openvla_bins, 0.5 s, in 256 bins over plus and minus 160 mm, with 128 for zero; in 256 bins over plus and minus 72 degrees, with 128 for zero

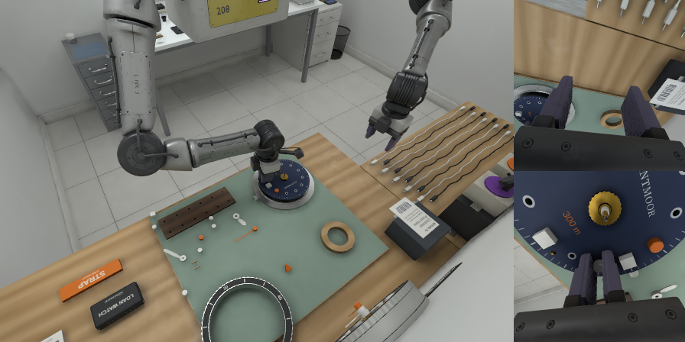R 28 17 892, -2 64 77, 33 73 -60, 11. L 374 -97 826, -2 64 77, 63 60 -49, 60. Base. Camera 756, 2 -64 -77

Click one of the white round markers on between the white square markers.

128 135 136 129 128 128 0 128 128 128 128 128 128 163 128 128 128
